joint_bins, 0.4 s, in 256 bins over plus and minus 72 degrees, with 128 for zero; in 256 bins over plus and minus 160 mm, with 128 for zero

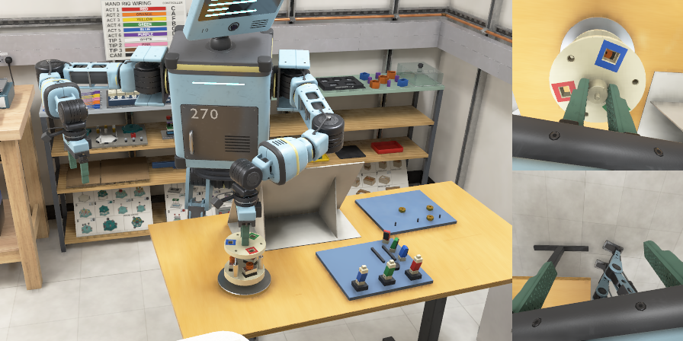R joints 99 92 -91 129 -94 86 91, 304 -431 225, 0 -1 -100, -81 -58 1, 110. L joints 94 22 -93 76 -96 82 -27, 540 115 154, 0 0 -100, -99 -14 0, 23. Torso joints 495. Base. Camera 1931 187 1074, -89 -3 -45, -4 100 2

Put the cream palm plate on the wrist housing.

128 128 128 128 128 128 128 255 127 127 127 127 126 127 129 33 128 128 128 128
